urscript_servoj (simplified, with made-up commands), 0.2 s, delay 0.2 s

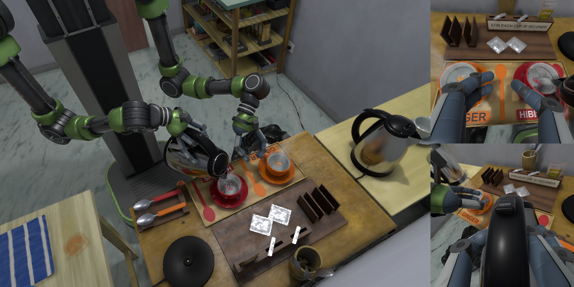R joints -44 -2 120 36 -61 88, 442 175 198, 65 43 -62, 47 -87 -11, 15, tips 0 -10 145, 12 -21 108, -12 64 148. L joints 32 -1 112 59 -105 50, 527 313 130, 68 -14 -72, -21 -98 0, 27, tips 0 23 146, 12 -21 147, -12 -21 146. Torso joints 576. Base. Camera 895 -50 865, -52 30 -80, 53 85 -3
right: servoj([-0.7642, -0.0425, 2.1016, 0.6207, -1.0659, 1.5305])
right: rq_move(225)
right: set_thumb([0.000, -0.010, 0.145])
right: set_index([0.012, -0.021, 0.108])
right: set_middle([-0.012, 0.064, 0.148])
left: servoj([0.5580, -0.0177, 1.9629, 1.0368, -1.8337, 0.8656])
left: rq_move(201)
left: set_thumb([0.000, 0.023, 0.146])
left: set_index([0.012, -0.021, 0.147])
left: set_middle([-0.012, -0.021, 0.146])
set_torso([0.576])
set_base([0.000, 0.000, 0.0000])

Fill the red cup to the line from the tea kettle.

right: servoj([-0.7606, -0.0241, 2.1084, 0.6123, -1.1089, 1.5655])
right: rq_move(255)
right: set_thumb([0.000, 0.007, 0.137])
right: set_index([0.012, -0.027, 0.101])
right: set_middle([-0.013, 0.043, 0.151])
left: servoj([0.5582, -0.0187, 1.9634, 1.0367, -1.8334, 0.8648])
left: rq_move(200)
set_base([0.000, 0.000, -0.0001])
